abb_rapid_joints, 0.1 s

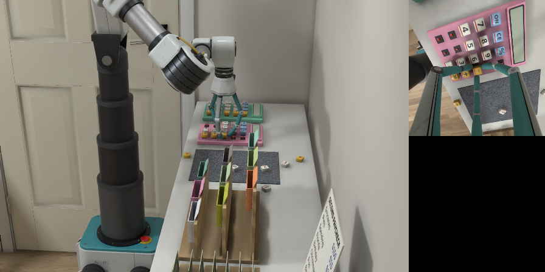R joints 50 30 -95 120 47 -87 138, 365 -15 35, 0 0 -100, 70 -72 0, 27, tips 0 -19 199, 18 10 200, -17 10 200. Torso joints 488. Base. Camera 465 -1842 853, -8 91 -41, 100 9 0
MoveAbsJ [49.9,30.4,-94.7,119.6,47.2,-86.6,137.8], vmax, fine, tool0;
g_MoveTo 26.8;
Set_thumb [0.0,-19.2,198.8];
Set_index [18.1,9.7,199.8];
Set_middle [-17.2,9.8,199.7];
Set_torso [487.9];
Set_base [0.0,0.0,0.0];

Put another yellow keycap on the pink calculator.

MoveAbsJ [50.1,30.5,-94.5,120.1,47.5,-87.0,138.0], vmax, fine, tool0;
g_MoveTo 28.9;
Set_thumb [0.0,-21.6,199.0];
Set_index [18.1,9.9,199.7];
Set_middle [-17.0,9.7,200.4];
Set_base [0.2,0.1,0.0];
